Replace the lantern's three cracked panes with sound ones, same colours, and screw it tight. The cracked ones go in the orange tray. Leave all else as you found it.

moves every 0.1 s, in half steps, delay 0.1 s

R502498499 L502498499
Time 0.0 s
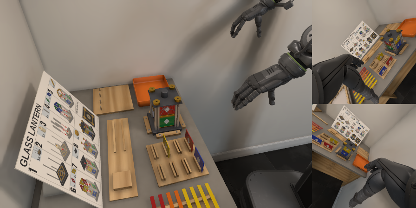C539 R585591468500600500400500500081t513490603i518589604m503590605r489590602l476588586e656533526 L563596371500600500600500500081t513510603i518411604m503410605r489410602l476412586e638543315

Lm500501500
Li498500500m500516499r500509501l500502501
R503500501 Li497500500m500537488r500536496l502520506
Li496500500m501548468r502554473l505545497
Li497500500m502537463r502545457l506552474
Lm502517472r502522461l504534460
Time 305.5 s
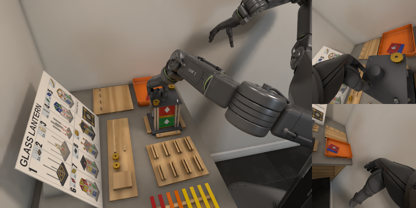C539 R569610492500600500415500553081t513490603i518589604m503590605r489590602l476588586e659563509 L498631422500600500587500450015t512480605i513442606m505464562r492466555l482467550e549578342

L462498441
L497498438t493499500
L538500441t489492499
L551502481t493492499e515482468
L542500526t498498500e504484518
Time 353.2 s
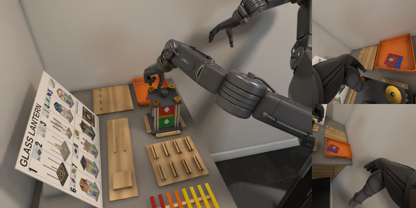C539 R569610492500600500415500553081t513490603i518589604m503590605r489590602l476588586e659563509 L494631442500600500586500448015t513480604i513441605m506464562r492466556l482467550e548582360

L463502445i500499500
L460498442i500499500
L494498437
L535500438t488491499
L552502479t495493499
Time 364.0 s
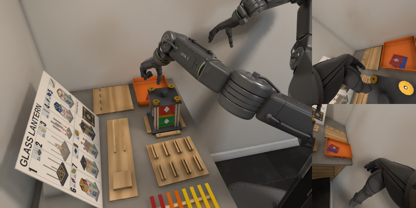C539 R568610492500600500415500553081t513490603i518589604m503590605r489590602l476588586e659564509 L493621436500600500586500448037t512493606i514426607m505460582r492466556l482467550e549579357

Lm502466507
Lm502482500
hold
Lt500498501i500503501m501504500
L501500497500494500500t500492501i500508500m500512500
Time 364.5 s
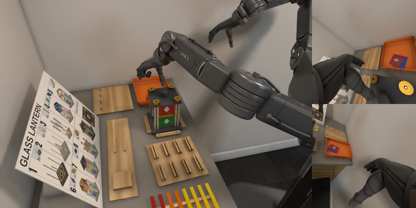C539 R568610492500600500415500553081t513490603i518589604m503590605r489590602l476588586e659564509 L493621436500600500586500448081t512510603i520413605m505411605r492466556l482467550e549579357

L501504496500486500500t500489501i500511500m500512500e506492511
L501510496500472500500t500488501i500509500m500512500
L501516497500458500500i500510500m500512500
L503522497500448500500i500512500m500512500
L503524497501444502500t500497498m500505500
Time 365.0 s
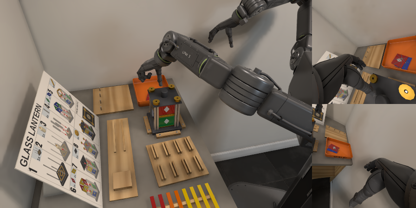C539 R568610492500600500415500553081t513490603i518589604m503590605r489590602l476588586e659564509 L493623436501600500592499461058t512497606i520426606m505428605r492466556l482467550e550577359

L503530497501454502500t500493499i500503500m500505500
L501534497500466500500t500490500i500503500
L501534497500482500500t500498500i500503500
L501528497t501490499i499509498m500507498r500500498l500500499
L503518497t500497500i500501500m500501500r499500500l501500500e500502506
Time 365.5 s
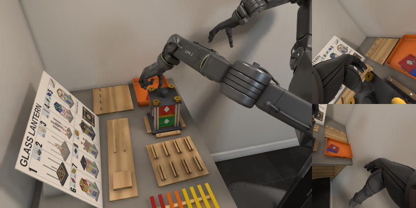C539 R568610492500600500415500553081t513490603i518589604m503590605r489590602l476588586e659564509 L493630436500600500600500491040t512489605i520436606m505437605r492466556l482467550e551578365

Lt501492499i500503499m500503499l500500499
Lt500499500i501497501m500497501r500500501l500500501
hold
hold
L502498499t500498500i500503500m500503500
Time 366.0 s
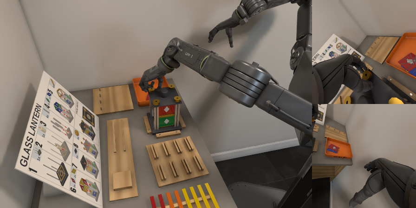C539 R568610492500600500415500553081t513490603i518589604m503590605r489590602l476588586e659563509 L493632436500600500600500491033t513483604i520438606m505437605r492466556l482467550e551578366

L503498501t500496500i499503500m500502500l500500499
Lt501487498i499507499m500506499r500500498l500500498
Lt500497500i500504500m500504500r499500500l500500499
Lt499497500i500505500m500505500r500500501l500500501
Lt499502501i500501500m500500501r500500501
Lt501489497i499506498m500505498r500500499l500500499
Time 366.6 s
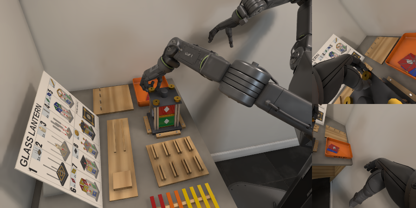C539 R568610492500600500415500553081t513490603i518589604m503590605r489590602l476588586e659563509 L493632436500600500600500491022t513477604i520443606m505443605r491466556l482467550e551578366

Lt502479492i499511496m500510495r500500497l501500498
Lt503474489i498514495m499513494
Lr500500498l501499498
L501496497500508500500t502475490i498515495m499513495r500500498l501500498
L501498497500516500500r500500498
L501498497500522500500r500500498l500500498
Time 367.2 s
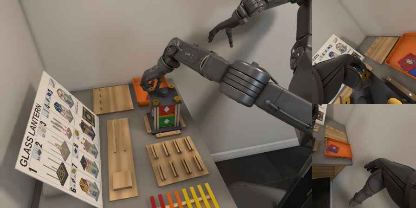C539 R568610492500600500415500553081t513490603i518589604m503590605r489590602l476588586e659563509 L493632436500600500600500490018t513475603i520444605m504444604r492466552l482467547e551578366

L501498497500522500500r500500498l500500498
L503498497500524500500
L504498499500524500500r500500498l500500498
L504498499500524500500
L502498499500524500500
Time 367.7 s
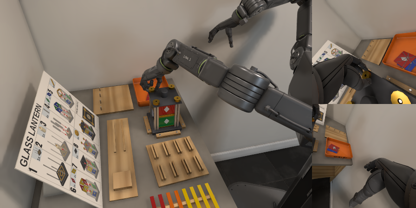C539 R568610492500600500415500553081t513490603i518589604m503590605r489590602l476588586e659563509 L493632436500600500597500474017t515475604i520445605m504446604r492467550l482467545e550579362

L502498499502524499500t499475489m501510496r500499499l500499499
L503498497502524499500
L504498499502524499500
L504498499500524500500
L502498499500524500500t498475489r500499499l500499499
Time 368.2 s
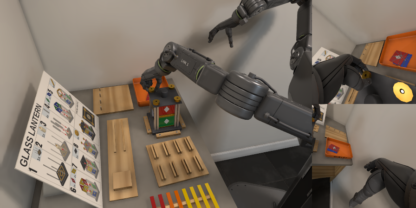C539 R568610492500600500415500553081t513490603i518589604m503590605r489590602l476588586e659564509 L493632436500600500591500458017t515475604i520444605m504445604r492466548l482466543e548581358

L502498499501524502500
L502498499501524502500
L502498499500526500500e496510493
L502498499500526500500t497475489r499499499
L504498499500526500500
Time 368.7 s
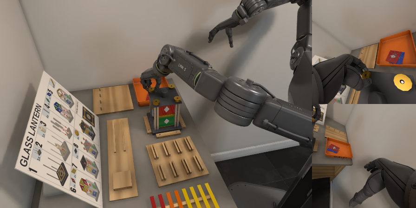C539 R568610491500600500415500553081t513490603i518589604m503590605r489590602l476588586e659564509 L493632436500600500582500443017t515475604i520445605m504446604r492465547l482465542e547583356

L504498499500524500500
L502498499502524499500
L502498499502524499500t495475489
L504498499500524500500
L501498497500524500500
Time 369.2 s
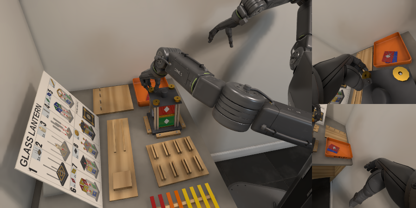C539 R568610492500600500415500553081t513490603i518589604m503590605r489590602l476588586e659564509 L493632436500600500570500429017t515475604i520445605m504445605r491464547l482465542e546586354

L501498497500524500500i498512496m501512495
L499498496500524500500
L499498496500524500500
L501498497500518500500
L501498497t493474489i498511496
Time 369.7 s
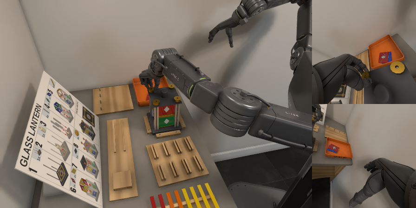C539 R568610492500600500415500553081t513490603i518589604m503590605r489590602l476588586e659564509 L493632437500600500557500418017t516475604i520447605m505445605r491464547l482465542e545590353

hold
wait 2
Lt495487495i499506498m500506498
Lt500500499i501500500m500501500
Lt500501500i500499500m500499500
Lt499501500i500498500m500498500
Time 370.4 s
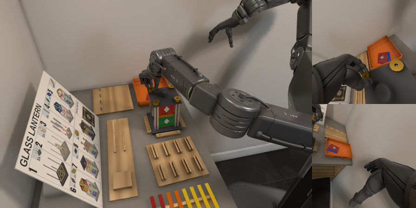C539 R568610492500600500415500553081t513490603i518589604m503590605r489590602l476588586e659564509 L493632437500600500554500416019t517476604i520446605m505444605r491464547l482465542e545591353

Lt498501500m500497500
Lt498502500i500497500m500497500
Lt497508500i500493500m500493500r500501503l501502502
Lt497508500m500495500l501502504
Lt497505500r500502506l500501503
Lr500501503l500499504
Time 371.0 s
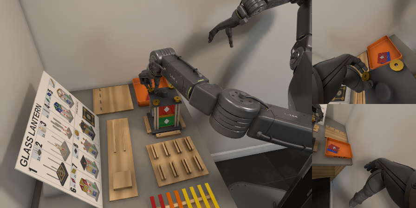C539 R568610492500600500415500553081t513490603i518589604m503590605r489590602l476588586e659564509 L493632436500600500554500416032t515483604i520439605m505437605r491465549l482466544e545591353

Ll500500504
Lr500500502
Ll501501502
hold
L501490497r500500502
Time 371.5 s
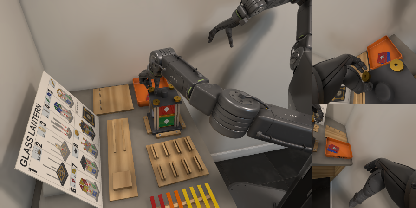C539 R568610492500600500415500553081t513490603i518589604m503590605r489590602l476588586e659564509 L493632436500600500554500416035t513485604i520437605m505437605r491466553l482467549e545591353

L501474497l500500501
L503444495500488500500
L504412492500468500500e520442508
L506400481500450500500e529422499
L513410462500440500500
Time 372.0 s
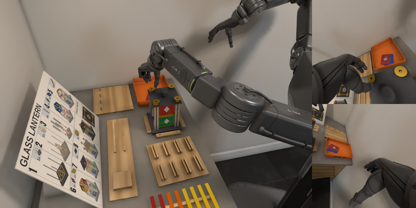C539 R568610492500600500415500553081t513490603i518589604m503590605r489590602l476588586e659564509 L493622436500600500562500422035t513485604i520437605m505437605r491466555l482467550e546586354

L517440436500434500500
L523472410500432500500
L522508407500430500500
L520542420500432500500
L514570447500436500500e510486491
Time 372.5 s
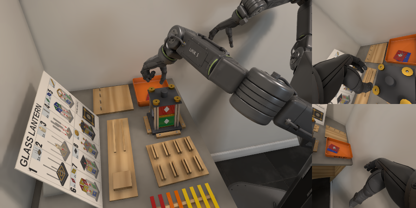C539 R568610491500600500415500553081t513490603i518589604m503590605r489590602l476588586e659564509 L497614421500600500592500460035t513485604i520437605m505437605r491466555l482467550e552571345

L508590472498446501500e499500517
L504588488498460501500e494510525
L503570497
L503542497
hold
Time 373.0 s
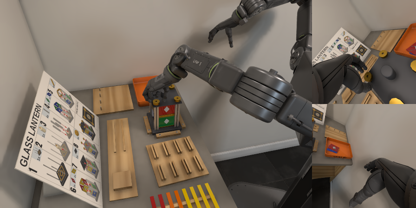C539 R568610492500600499415500553081t513490603i518589604m503590605r489590602l476588586e658564509 L498631417500600500600500491035t513485604i520437605m505437605r491466555l482467550e552571346

L503506497
hold
hold
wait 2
L499498498t500498500i500502500m501502500
L497498499502500499500i500500501m501501500
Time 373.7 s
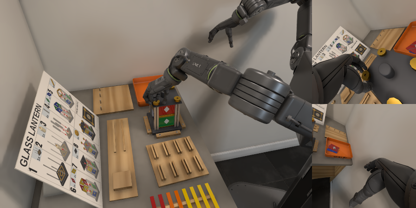C539 R568610492500600500415500553081t513490603i518589604m503590605r489590602l476588586e659564509 L498632417500600500600500491035t513485604i520437605m505437605r491466555l482467550e552572346

Lt501488499i499505500m500505499r500500499l500500498
Lt500496500i500503500m500504500r500500501l501500500
Lt499497500i500505500m500504500
Lt499504501i500504501m500504501r500500501
Li500504500m500504500
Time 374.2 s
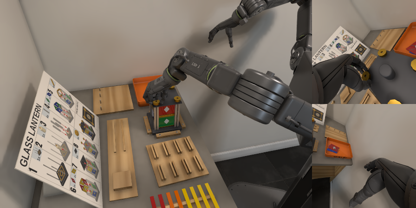C539 R568610492500600500415500553081t513490603i518589604m503590605r489590602l476588586e659564509 L497632417500600500600500491025t513479604i520441605m505441605r491466555l482467550e551572346

Li500505500m500505500
Lt500501500i500507500m500500499
Lt501490498i499505498m500504498r500500499l500500499
Lt502479494i498509496m499509496r500500497l500500498
Lt503471489i498514494m499514494
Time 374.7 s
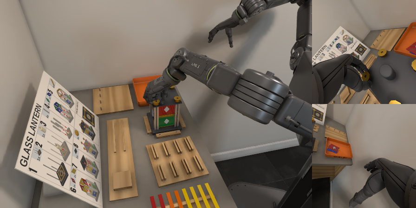C539 R568610492500600500415500553081t513490603i518589604m503590605r489590602l476588586e659564509 L497632417500600500600500491020t513478604i520446606m505444605r491466555l482467550e551572346

Lt502477492i498513496m499512496l501500498
Lt502483495i499510497m500509497r500500498l501500498
L503498497500508500500r500500498
L503498497500516500500r500500498l500500498
L503498497500522500500r500500498l500500498
L503498497500522500500t501481493i498512496m500510496r500500498
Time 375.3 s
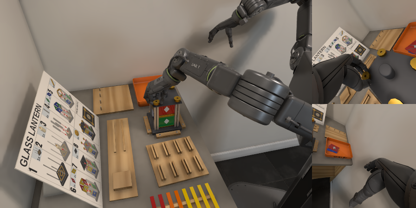C539 R568610492500600500415500553081t513490603i518589604m503590605r489590602l476588586e659564509 L497632417500600500599500488018t513476604i520446605m505445605r492466551l483467547e551573345

L503498497500522500500t501478492i497513495m500512495r500500498l500500498
L501498497500524500500t500481493i498512496m500510496r500499498
L501498497500524500500t500478492i498514495m500511495l500499498
L503498497500524500500t500475490i498515494m500512494
L503498497503524501500r500499499e498506486
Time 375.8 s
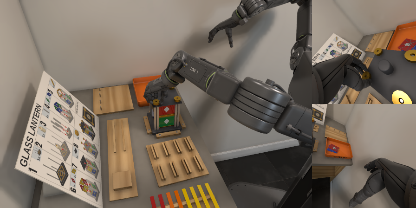C539 R568610492500600500415500553081t513490603i518589604m503590605r489590602l476588586e659564509 L497632417500600500596500471018t514476604i520446605m505446605r492466549l482467544e550574341

L503498497503524501500l500499499
L503498497500524500500t499475490
L501498497500524500500
L501498497500524500500i498515495m500512495r500499499
L501498497500524500500
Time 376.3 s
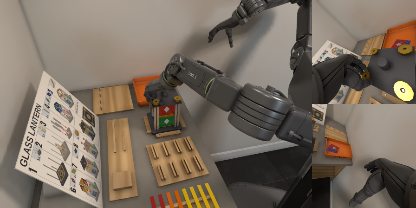C539 R568610492500600500415500553081t513490603i518589604m503590605r489590602l476588586e659564509 L497632417500600500589500455017t515476604i520446605m505446604r492465548l482465543e550576338

L504498499500524500500
L501498497500524500500
L501498497500524500500
L504498499502524499500t497475490
L504498499502524499500
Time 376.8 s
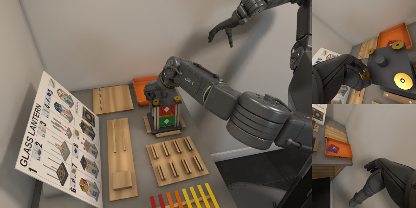C539 R568610492500600500415500553081t513490603i518589604m503590605r489590602l476588586e659564509 L497632417500600500580500440017t515476604i520446605m505447604r492464547l482465542e549579335

L504498499500524500500
L504498499501524502500
L504498499501524502500t495475490
L504498499500526500500
L502498499500526500500
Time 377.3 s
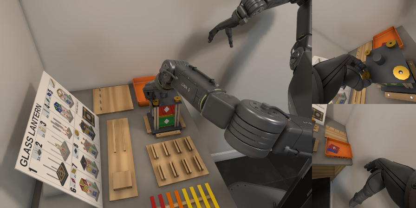C539 R568610492500600500415500553081t513490603i518589604m503590605r489590602l476588586e659564509 L497632417500600500568500427017t515476604i520446605m504447604r492464547l482465542e548583333

L502498499500526500500
L501498497500522500500e496514499
L501498496500516500500t494475489i498512495
hold
hold
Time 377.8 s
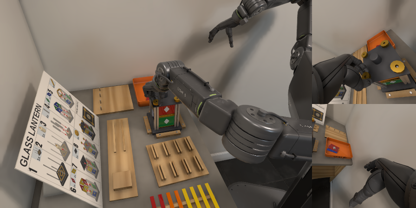C539 R568610492500600500415500553081t513490603i518589604m503590605r489590602l476588586e659563509 L498632417500600500555500417017t515476604i520448605m505446604r492464547l482465542e547586332

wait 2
Lt496487496i499506498m500506497
Lt500500501i500501500m500501500
Lt500501500i500499500m500499500
Lt499501500i500499500m500498500
Lt499501499i500498500m500498500
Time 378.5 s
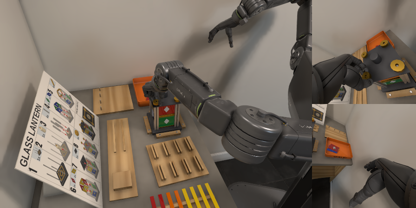C539 R568610492500600500415500553081t513490603i518589604m503590605r489590602l476588586e659563509 L497632417500600500554500416020t517478604i521446605m504445605r492464547l482465542e547586332

Lt499502500i500498500m500497500
Lt498507500i499492500m500493500r500500502l500501502
Lt497506500i499491499m501494500r500501503l500501504
Lt497504500i499494500r500502506l500501503
Li500498500l501501505
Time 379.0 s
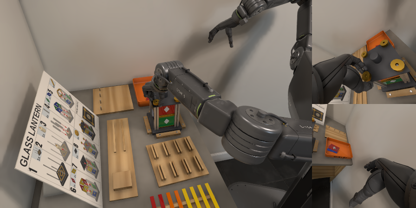C539 R568610492500600500415500553081t513490603i518589604m503590605r489590602l476588586e659563509 L497632417500600500554500416034t514484604i520437605m505438605r492465549l482466545e547586332

Lr500500503
Lr500500503
hold
Ll500500501
L502498499500496500500
L502498499500488500500
L504498499500474500500
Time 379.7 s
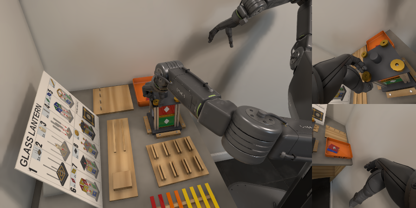C539 R568610492500600500415500553081t513490603i518589604m503590605r489590602l476588586e659563509 L497632417500600500554500416035t513485604i520437605m505437605r492466555l482467550e547586332

L504498499500458500500
L504498499500446500500e514458517
L501498497500438500500
L501498497501436502500
L501498497501436502500
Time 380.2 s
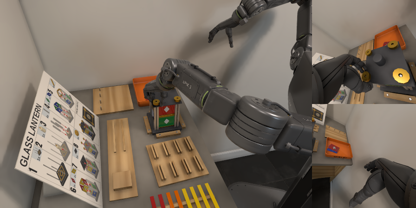C539 R568610492500600500415500553081t513490603i518589604m503590605r489590602l476588586e659564509 L497632417501600500577499436035t513485604i520437605m505437605r492466555l482467550e549580335

L501498497501444502500
L501498497500456500500e508478531
L501498497500472500500
hold
hold
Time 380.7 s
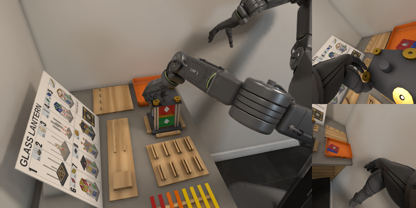C539 R568610492500600500415500553081t513490603i518589604m503590605r489590602l476588586e659564509 L497632417500600500595500469035t513485604i520437605m505437605r492466555l482467550e551574341

hold
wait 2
L503500497t500496500i500504500m500503500
Lt500494500i500503500m500502500
L503500495t500499500i500501500
Lt500496500i500504500m500504500
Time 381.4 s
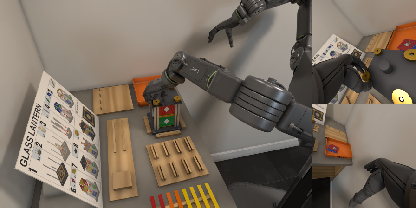C539 R568610492500600500415500553081t513490603i518589604m503590605r489590602l476588586e659564509 L497632416500600500596500471030t513482604i520439605m505439605r492466555l482467550e551573341

hold
Li500504500m500504500
Lt500497500i500504500m500504500
Lt500497500i500504500m500504500
Lt500499500i500499500m500499500
Lt500490497i499505498m500504498
Lt502479493i498510497m500509496r500500498l500500498
Lt503472489i498515495m499514494
L501498497500508500500t503474490r500500497l501500498
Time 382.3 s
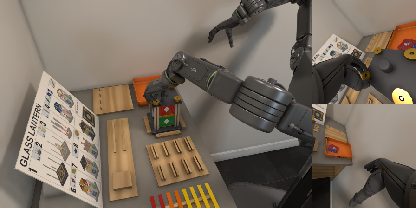C539 R568610492500600500415500553081t513490603i518589604m503590605r489590602l476588586e659564509 L497632416500600500596500471020t513476604i520444605m505444605r492466555l482467549e551573341

L502498499500516500500t503474489i498515495m499513495l501500498
L502498499500522500500r500500498
L502498499502524499500t503474489r500500498l500500498
L502498499500524500500r500500498l500500498
L502498499500524500500t501481493i499512497m501507497r499500498
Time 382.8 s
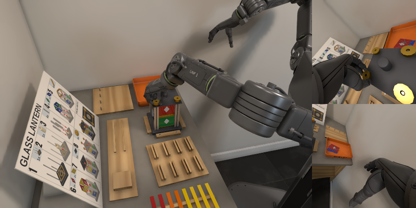C539 R568610491500600500415500553081t513490603i518589604m503590605r489590602l476588586e659564509 L497632416500600500592500461017t513475604i519444605m504447604r492466551l483467546e550575339

L502498499500524500500t501479492i499513496m501508497r499500498l500500498
L502498499500524500500t500476490i499515495m501509496r500499498l500499498
L503498501502524499500t500474489i498516495m500511496
L502498499501524502500m500511495r500499499
L502498499501524502500l500499499
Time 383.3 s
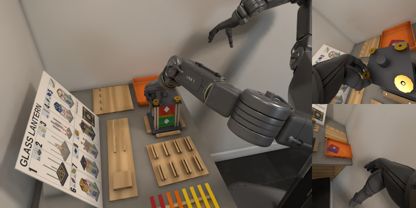C539 R568610491500600500415500553081t513490603i518589604m503590605r489590602l476588586e659564509 L497632416500600500584500445017t515476604i520445605m504446605r492466548l482466543e549578336

L502498499500524500500t499474489r499499499e496510495
L502498499502524499500
L502498499500524500500
Lt496474489r500499499
L503498501500510500500
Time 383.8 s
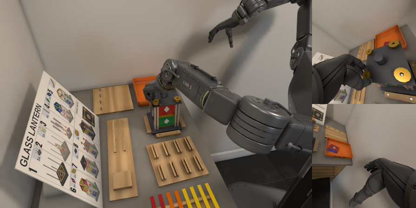C539 R568610491500600500415500553081t513490603i518589604m503590605r489590602l476588586e659564509 L497632416500600500573500432017t517475604i520444605m504447604r491465547l482465543e549580333

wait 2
Lt494474489m501509496
L504498499500500500500
hold
Lt493474489
Lt496480493i499511496m500507497
Lt498493498i500504499m500503499
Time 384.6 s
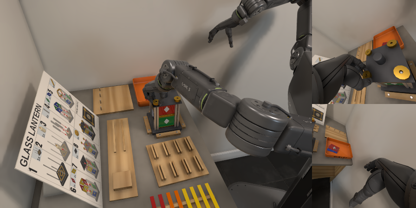C539 R568610491500600500415500553081t513490603i518589604m503590605r489590602l476588586e659564509 L497632416500600500570500429018t517476604i520444605m504447604r491464547l482465542e549581333

Lt500501500i500499500m500499500
Lt500501500i500499500
Lt500502500i500498500m500498500
Lt500502500i500498500m500498500
Lt499506500i500495500m500494500r500501501l500500501
Lt497507500i500495500m501492500l500501503
Lm501492500r500501504l500502505
Lt497503500m501496500r500501503l500501504
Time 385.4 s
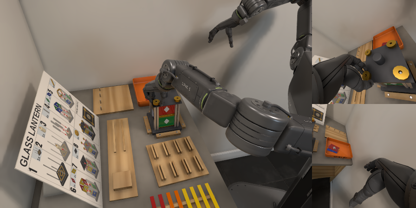C539 R568610492500600500415500553081t513490603i518589604m503590605r489590602l476588586e659564509 L497632416500600500570500429030t516482604i520438605m504440605r492465547l482465543e549581333

Lm500499500r500501506l500500502
Lt498500500l501500501
Ll501500501
Lr500500502
L502496499l500500501
